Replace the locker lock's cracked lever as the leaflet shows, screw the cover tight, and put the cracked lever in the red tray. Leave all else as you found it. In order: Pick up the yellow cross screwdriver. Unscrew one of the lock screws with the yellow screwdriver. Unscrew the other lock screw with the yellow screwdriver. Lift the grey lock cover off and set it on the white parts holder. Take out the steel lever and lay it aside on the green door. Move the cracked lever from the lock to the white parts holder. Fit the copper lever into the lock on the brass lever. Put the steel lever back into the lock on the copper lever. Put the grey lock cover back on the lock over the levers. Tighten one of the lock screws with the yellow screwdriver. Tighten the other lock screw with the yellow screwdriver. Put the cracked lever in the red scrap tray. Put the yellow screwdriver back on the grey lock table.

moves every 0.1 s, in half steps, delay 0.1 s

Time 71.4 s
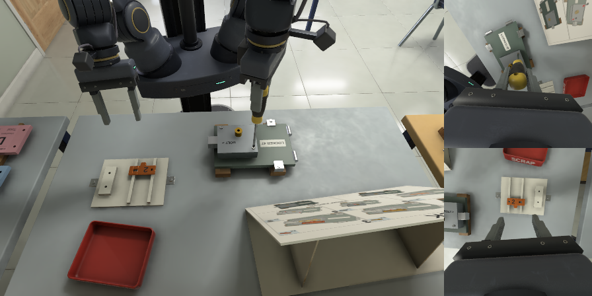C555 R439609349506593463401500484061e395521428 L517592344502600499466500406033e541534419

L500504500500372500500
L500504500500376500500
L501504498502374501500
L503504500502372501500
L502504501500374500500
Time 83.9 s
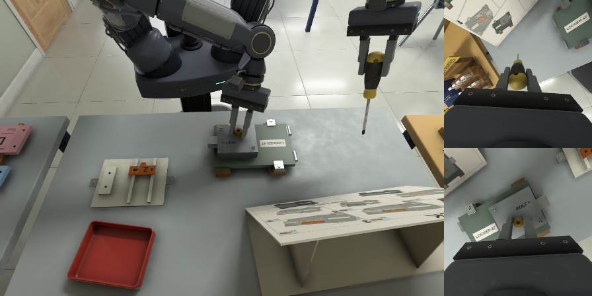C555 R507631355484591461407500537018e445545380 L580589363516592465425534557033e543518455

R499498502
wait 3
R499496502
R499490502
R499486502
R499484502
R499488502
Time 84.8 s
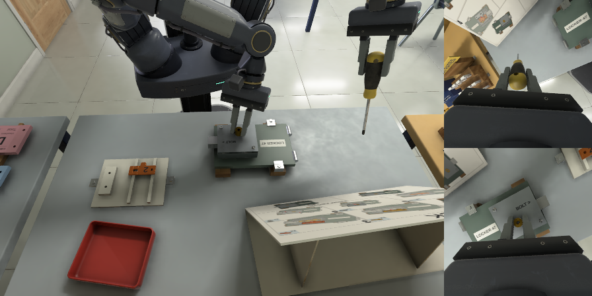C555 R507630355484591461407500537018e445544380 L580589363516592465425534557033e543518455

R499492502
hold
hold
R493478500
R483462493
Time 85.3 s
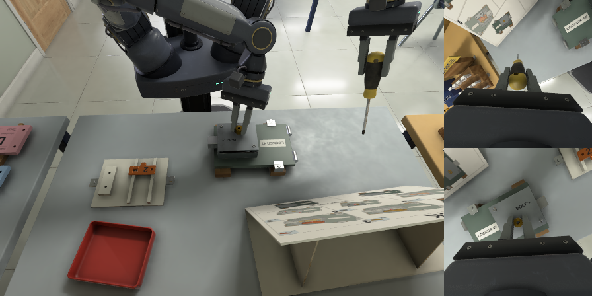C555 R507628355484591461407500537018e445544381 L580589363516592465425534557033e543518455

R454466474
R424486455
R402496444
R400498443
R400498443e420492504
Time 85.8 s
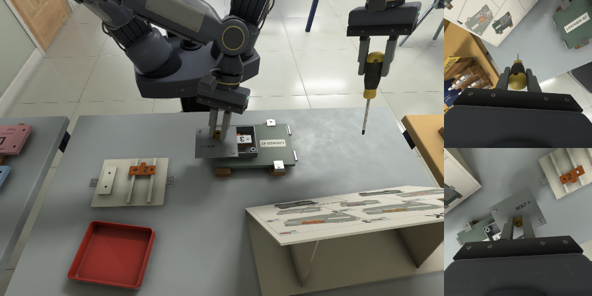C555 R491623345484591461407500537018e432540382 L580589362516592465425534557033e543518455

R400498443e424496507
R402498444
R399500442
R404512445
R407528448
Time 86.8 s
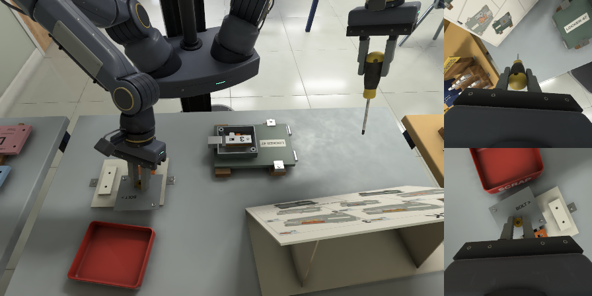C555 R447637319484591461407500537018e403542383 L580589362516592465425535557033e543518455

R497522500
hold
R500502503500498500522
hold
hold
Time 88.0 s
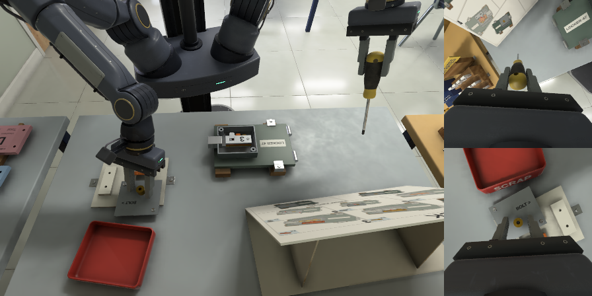C555 R446641318485591461407500536040e403544381 L580589362516592465425534557033e543518455

R499434502e488480523
R503434502500498500505
R513448509503488502500
R530462519505472504500
R548482529510456507500
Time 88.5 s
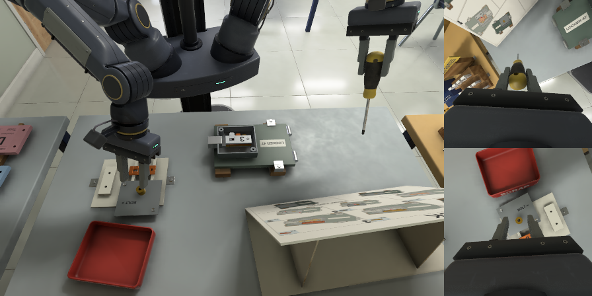C555 R447627319486591461406499533046e401539387 L580589363516592465425534557033e543518455

R559496535511446508500
R565500540513440509500
R566500542513438509500
R566500542513438509500
R566500542513438509500
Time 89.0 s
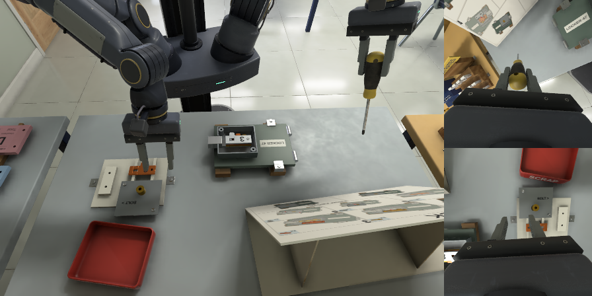C555 R462625328496594466401491485045e402540386 L580589362516592465425534557033e543518455

R564500541515438511500
R564500541516438509500
R562500540514440508500e522530466
R563500543513438509500
R561500542513438509500
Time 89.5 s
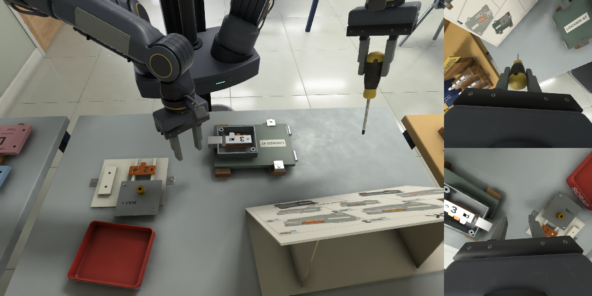C555 R479626338504598479425489434045e407545379 L580589362516592465425535557033e543518455

R562500544513438509500
R562498544514438508500
R558498542513440509500
R554498539513446509500
R549500535511450508500
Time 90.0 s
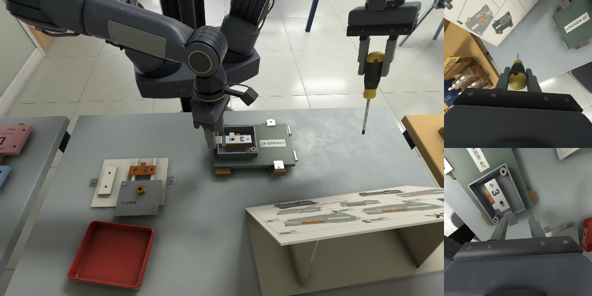C555 R494626349504600493472494404045e418552372 L580589363516592465425535557033e543518455

R536500526509462504500
R523500516505476504500
R510498510502488501500
hold
hold
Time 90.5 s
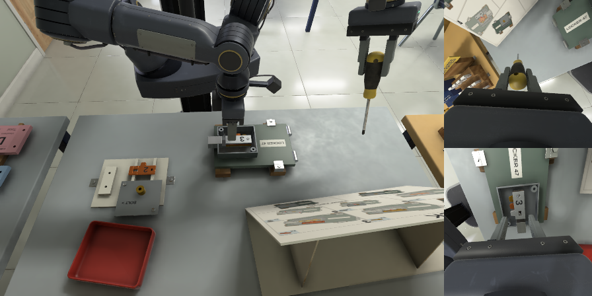C555 R503626354500600500502500400045e427556369 L580589363516592465425534557033e543518455

hold
hold
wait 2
R499520502
R499540502
R497542500
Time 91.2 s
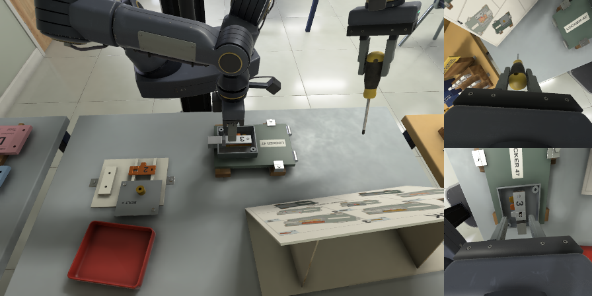C555 R503628355500600500502500400045e427556369 L580589363516592465425534557033e543518455

R499530502
R499516502
hold
hold
R499498502500502500460
R499498502500502500460
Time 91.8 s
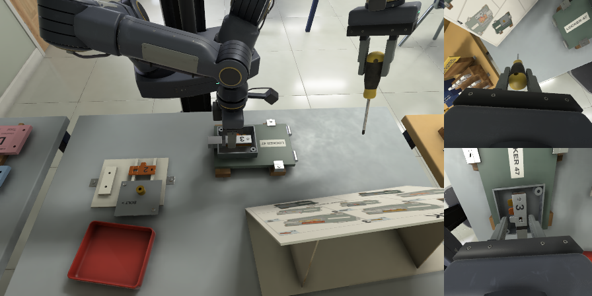C555 R503634354500600500502500400045e427559367 L580589363516592465425534557033e543518455

R499498502500500500460
R499498502500500500460
hold
hold
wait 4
R499490502
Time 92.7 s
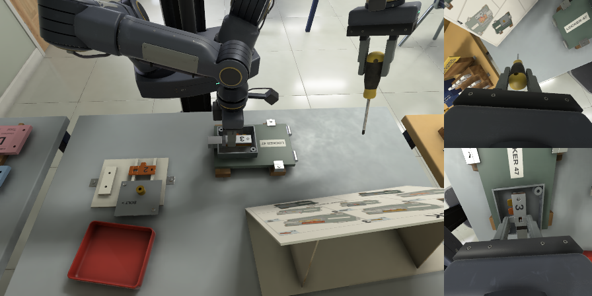C555 R503634354500600500501500400037e427559367 L580589363516592465425534557033e543518455

R500482500
R507470500
R522468501
R559476500
R592492499
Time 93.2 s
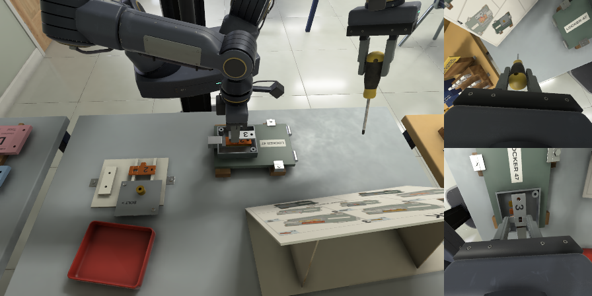C555 R506629354500600500501500400037e429558368 L580589363516592465425535557033e543518455

R600508498
R583520498
R549534501
R517544500
R501540498
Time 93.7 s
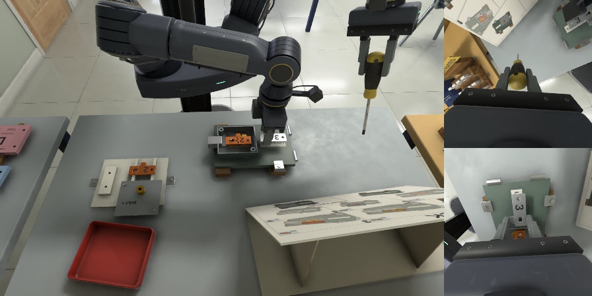C555 R526634354499600501501501400037e450565369 L580589363516592465425534557033e543518455

R498528499
R499514502
R498504503498500499510
hold
hold
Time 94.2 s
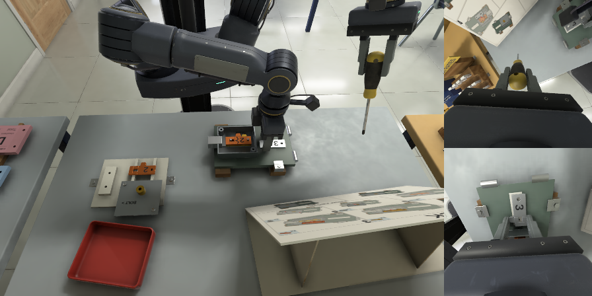C555 R526639354500600500501500400037e450567368 L580589363516592465425534557033e543518455

R497500500
hold
hold
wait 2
R499476502
R496454502
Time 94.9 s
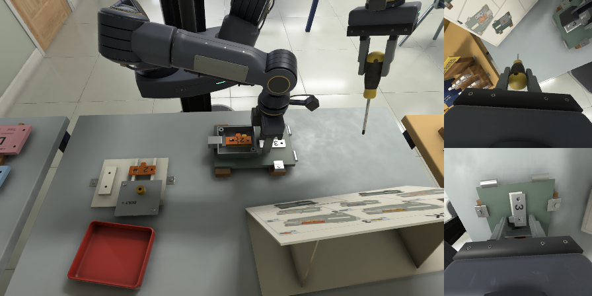C555 R526639353500600500501500400047e450567367 L580589363516592465425534557033e543518455

R482444502
R460452504e461478499
R426470503
R402492506
R420514504
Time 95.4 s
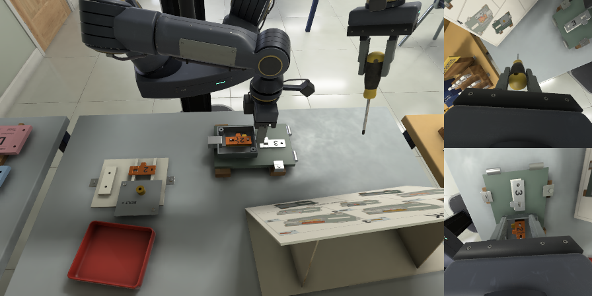C555 R518628354500600500501500400047e441561368 L580590363516592465425534557033e543518455

R455530504
R483536503
R493530503502500501500
R499516502
R499504502
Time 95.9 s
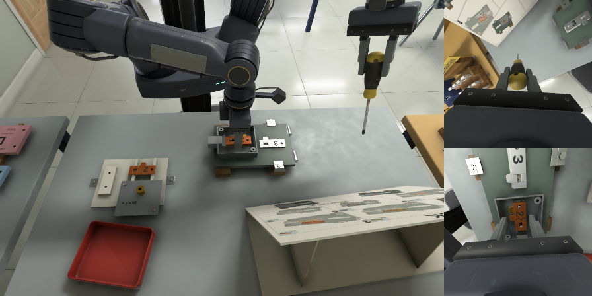C555 R507635354500600500501500400047e431561367 L580589363516592465425534557033e543518455

hold
R499498502500500500460
R499498502500500500460
R499498502500500500460
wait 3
R499500502500500500460
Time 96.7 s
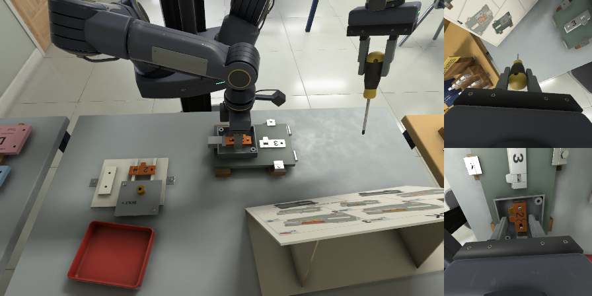C555 R507635354500600500501500400040e431561366 L580589363516592465425534557033e543518455

hold
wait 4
R499490502
R499482502
R499476502
R497474500
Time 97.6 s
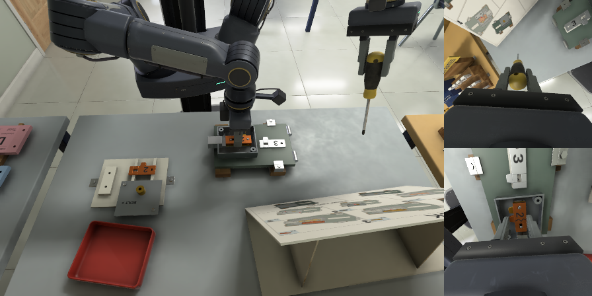C555 R507634354500600500501500400037e431561367 L580589362516592465425534557033e543518455

R484466498
R465460494
R429470486
R396486477
R381498473
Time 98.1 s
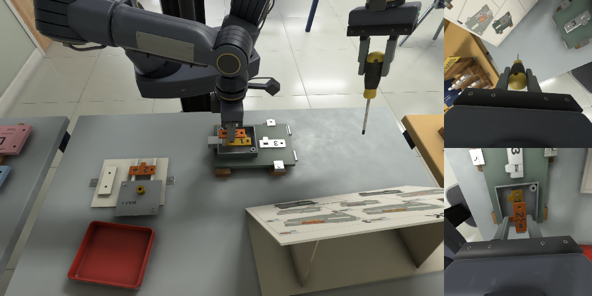C555 R502627353500600500502500400037e424556369 L580589363516592465425534557033e543518455

R378500474
R377498476e402490530
R382498476e408494535
R378498474
R378500474
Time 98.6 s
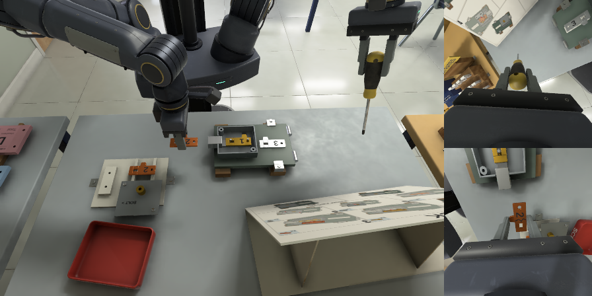C555 R472626347500600500501500400037e398552376 L580589363516592465425534557033e543518455

R377498476
R377498476
R380498475500498500500
R383502475
R404510480
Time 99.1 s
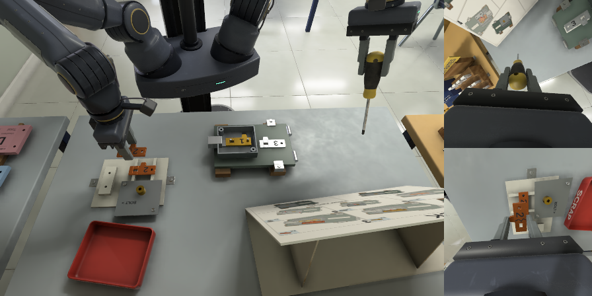C555 R437626339501600500502500400037e380550390 L580589363516592465425534557033e543518455

R426522486e468516517
R460538494
R485550497
R499554502
R500550503
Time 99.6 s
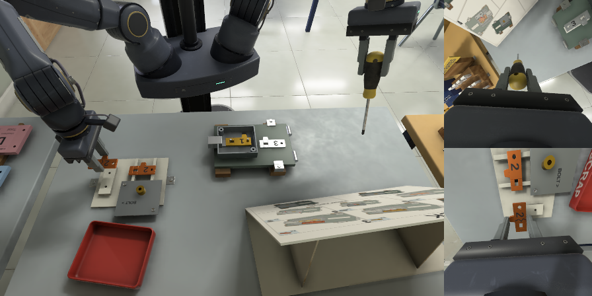C555 R421634335500600501502501400037e373553393 L580589362516592465425535557033e543518455

R500536503
R502524501
R502510501
R502502501500500500510
R500500503
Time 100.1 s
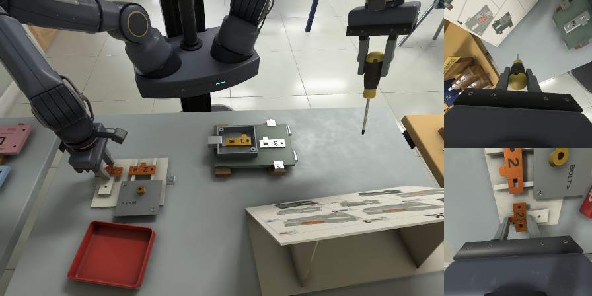C555 R421643335500600501502501400037e372557390 L580589363516592465425535557033e543518455

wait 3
L500498503
hold
hold
R502478501
R506460502
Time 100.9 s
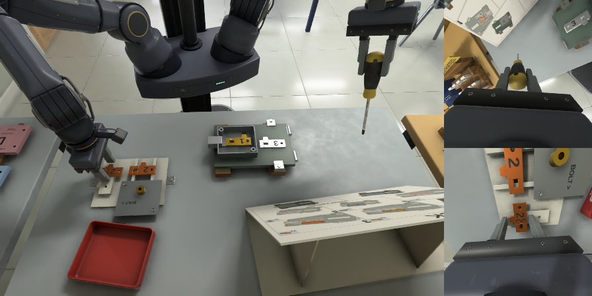C555 R421643335500600501502501400047e372557390 L580589363516592465425535557033e543518455

R529458504
R560472506
R583486508
R587494509
R573498508
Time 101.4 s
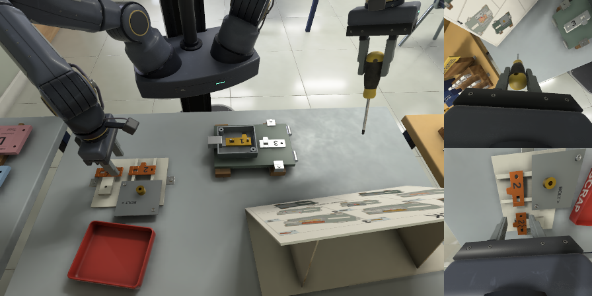C555 R432636336500600501502501400047e378554388 L580589363516592465425535557033e543518455

R551498505
R525498503
R508498503498500499500
hold
R499500502
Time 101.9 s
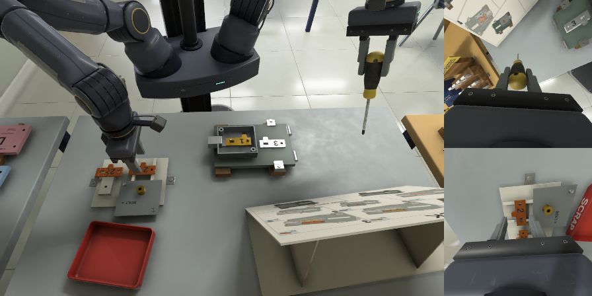C555 R443635337500600500502500400047e383555383 L580589362516592465425535557033e543518455

hold
hold
hold
R498516499
R497532498500502500500
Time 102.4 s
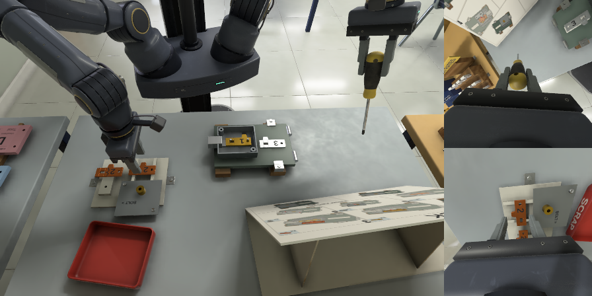C555 R443636337500600500502500400047e383555383 L580589363516592465425535557033e543518455

R497536500e496524485
R499528502
R500516503
hold
hold
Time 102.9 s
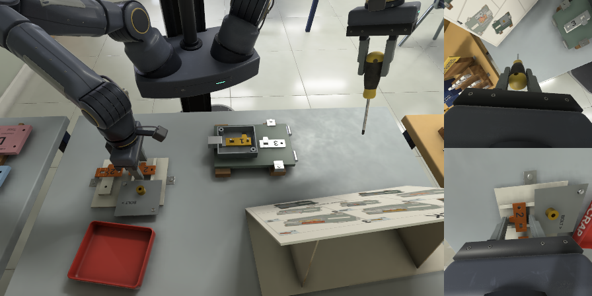C555 R443643337500600500501500400047e383559380 L580589363516592465425534557033e543518455

R499498502500500500460
R499500502500500500460
R499500502500500500460
hold
R502498501500500500463
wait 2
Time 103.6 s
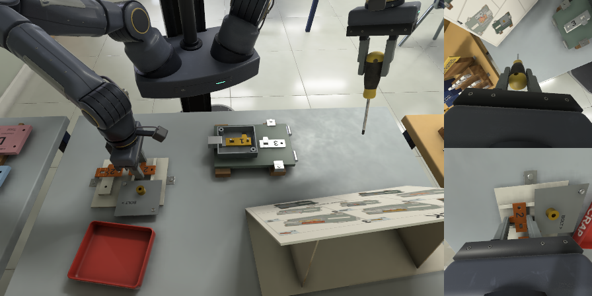C555 R443643337500600500501500400037e383559380 L580589363516592465425535557033e543518455

hold
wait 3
R499476502
R499454502
R500438503
R506438505
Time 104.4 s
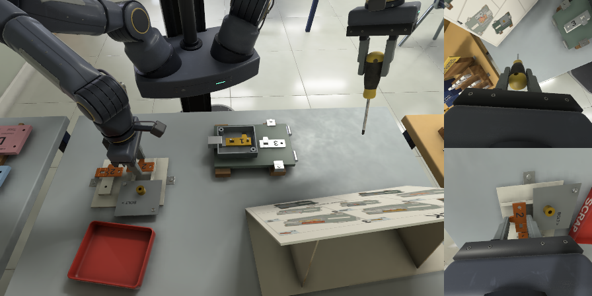C555 R443639337500600500501500400037e383557381 L580589362516592465425535557033e543518455

R530450509
R562466517
R587482526
R605492532
R610498532
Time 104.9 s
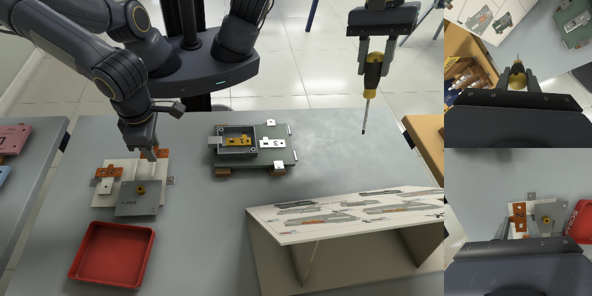C555 R457628340500600500501500400037e390552380 L580589363516592465425535557033e543518455

R613498532e576516459
R610498532e580518461
R611498533
R613498535
R610500532
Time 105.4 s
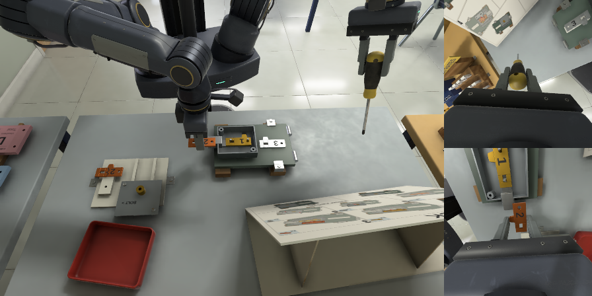C555 R486628348500600501501501400037e410555371 L580589363516592465425535557033e543518455

R601500531
R585502526
R550512516
R523522506
R502516501
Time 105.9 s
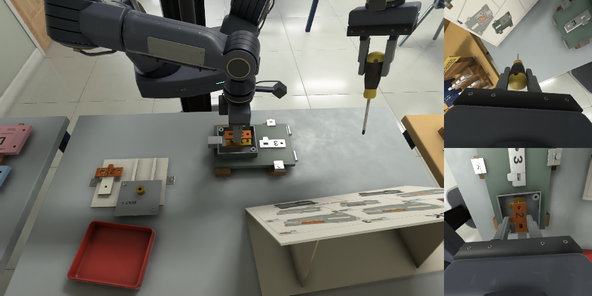C555 R507630354500600500501500400037e430559368 L580589363516592465425534557033e543518455

R499506502
hold
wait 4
R499500502
R499504502
R499508502
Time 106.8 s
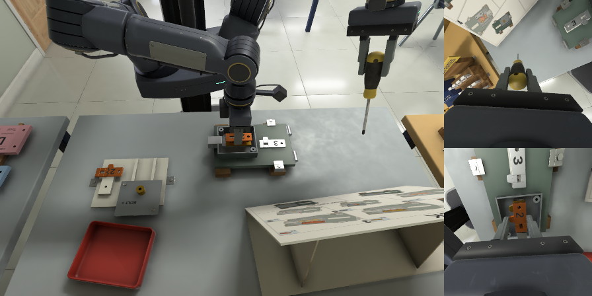C555 R507632354500600500501500400037e431560367 L580589363516592465425534557033e543518455

R497508500
R497508500
R499508502
R499508502
R499508502
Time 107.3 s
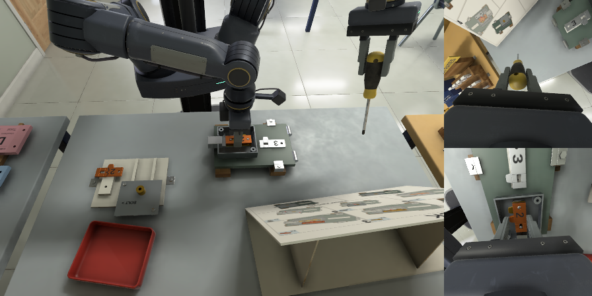C555 R507635354500600500501500400037e431561366 L580589363516592465425534557033e543518455

hold
R499502502
hold
hold
R499500502500500500510
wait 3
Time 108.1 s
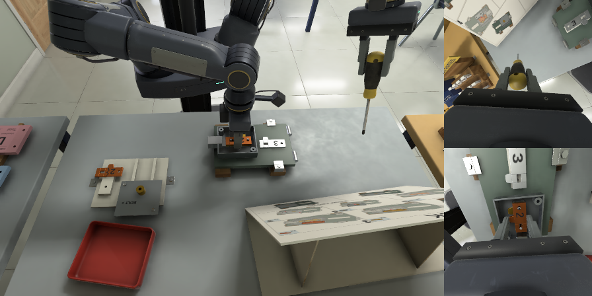C555 R507636354500600500501500400041e431561366 L580589363516592465425534557033e543518455

R499488502
R499468502
R516458502
R543462499
R570478499
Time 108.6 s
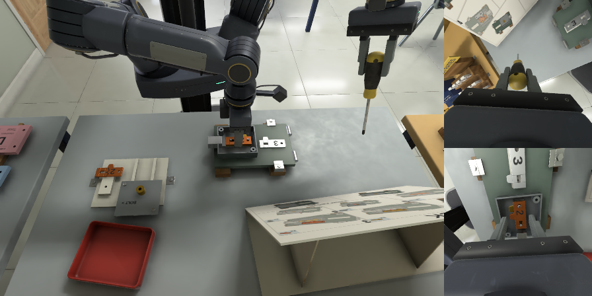C555 R508631354500600500501500400047e432560367 L580589363516592465425535557033e543518455

R586490498
R577504499
R544516500
R517518500
R503510500
